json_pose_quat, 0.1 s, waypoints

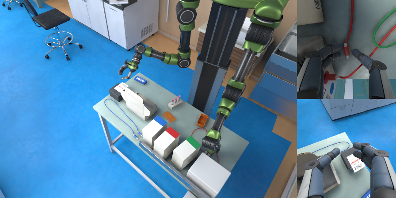R 396 -538 1144, 53 -54 -65, -58 -80 18, 30, tips 0 -24 145, 12 23 146, -12 23 146. L 534 260 893, 8 2 -100, -91 40 -6, 24, tips 0 21 146, 12 -20 146, -12 -20 147. Base. Camera 1249 206 2206, -55 -33 -77, -51 86 0
{"right": {"position": [0.396, -0.538, 1.144], "rotation": [0.205, 0.875, -0.245, 0.363], "gripper": 0.030, "thumb": [0.000, -0.024, 0.145], "index": [0.012, 0.023, 0.146], "middle": [-0.012, 0.023, 0.146]}, "left": {"position": [0.534, 0.260, 0.893], "rotation": [0.037, -0.548, 0.836, -0.012], "gripper": 0.024, "thumb": [0.000, 0.021, 0.146], "index": [0.012, -0.020, 0.146], "middle": [-0.012, -0.020, 0.147]}, "base": [0.000, 0.000, 0.000]}

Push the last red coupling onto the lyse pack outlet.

{"right": {"rotation": [0.200, 0.876, -0.247, 0.364], "gripper": 0.029, "thumb": [0.000, -0.023, 0.145], "index": [0.012, 0.023, 0.147], "middle": [-0.012, 0.023, 0.147]}, "left": {"position": [0.534, 0.259, 0.875], "rotation": [0.028, -0.548, 0.836, -0.007], "index": [0.012, -0.021, 0.147]}}
